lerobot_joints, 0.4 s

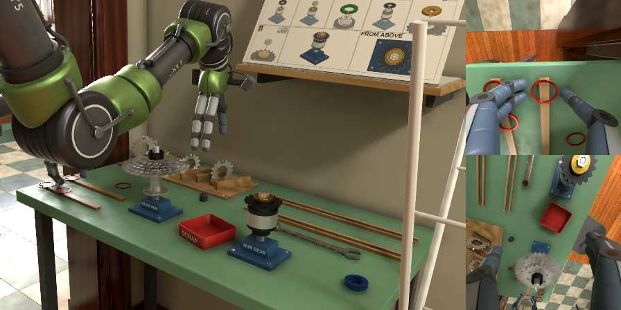R joints -23 21 99 10 -81 167, 584 12 200, 0 0 -100, -79 -61 0, 126, tips 0 -75 146, 12 74 147, -12 74 147. L joints 37 -6 99 20 -58 148, 425 439 9, 0 -1 -100, 98 18 0, 51, tips 0 35 145, 12 -34 146, -12 -34 146. Torso joints 733. Base. Camera 50 -757 435, 58 76 -28, 80 -60 5
{"right_j1.pos": -23.0, "right_j2.pos": 20.7, "right_j3.pos": 98.8, "right_j4.pos": 9.6, "right_j5.pos": -80.6, "right_j6.pos": 166.9, "right_grip.pos": 100, "right_thumb_x.pos": 0.0, "right_thumb_y.pos": -74.9, "right_thumb_z.pos": 145.6, "right_index_x.pos": 11.5, "right_index_y.pos": 73.7, "right_index_z.pos": 146.7, "right_middle_x.pos": -11.5, "right_middle_y.pos": 73.7, "right_middle_z.pos": 146.7, "left_j1.pos": 37.1, "left_j2.pos": -5.9, "left_j3.pos": 99.4, "left_j4.pos": 20.3, "left_j5.pos": -58.4, "left_j6.pos": 148.0, "left_grip.pos": 41, "left_thumb_x.pos": 0.0, "left_thumb_y.pos": 34.8, "left_thumb_z.pos": 145.2, "left_index_x.pos": 11.5, "left_index_y.pos": -33.5, "left_index_z.pos": 146.5, "left_middle_x.pos": -11.5, "left_middle_y.pos": -33.6, "left_middle_z.pos": 146.3, "t1.pos": 732.9, "forward.pos": 0.0, "left.pos": 0.0, "turn_left.pos": 0.0}

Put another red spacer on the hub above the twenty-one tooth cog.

{"right_j1.pos": -23.0, "right_j2.pos": 20.7, "right_j3.pos": 98.7, "right_j4.pos": 9.6, "right_j5.pos": -80.5, "right_j6.pos": 166.9, "right_grip.pos": 100, "right_thumb_x.pos": 0.0, "right_thumb_y.pos": -74.8, "right_thumb_z.pos": 145.6, "right_index_x.pos": 11.5, "right_index_y.pos": 73.6, "right_index_z.pos": 146.8, "right_middle_x.pos": -11.5, "right_middle_y.pos": 73.6, "right_middle_z.pos": 146.8, "left_j1.pos": 37.1, "left_j2.pos": -5.8, "left_j3.pos": 99.1, "left_j4.pos": 20.4, "left_j5.pos": -58.2, "left_j6.pos": 147.9, "left_grip.pos": 32, "left_thumb_x.pos": 0.0, "left_thumb_y.pos": 28.3, "left_thumb_z.pos": 145.2, "left_index_x.pos": 11.5, "left_index_y.pos": -28.4, "left_index_z.pos": 146.5, "left_middle_x.pos": -11.5, "left_middle_y.pos": -27.1, "left_middle_z.pos": 146.4, "t1.pos": 732.7, "forward.pos": 0.1, "left.pos": 0.1, "turn_left.pos": 0.0}
